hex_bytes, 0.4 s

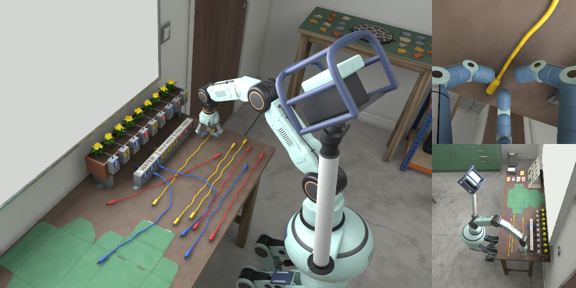R 66 1212 1473, 7 99 12, -88 0 48, 27, tips 0 -21 133, 19 11 133, -19 10 133. Base. Camera 1228, 5 65 75, 100 -8 0

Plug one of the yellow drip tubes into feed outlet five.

7B782184D80480181DCF7800800800800800800800800800800800800
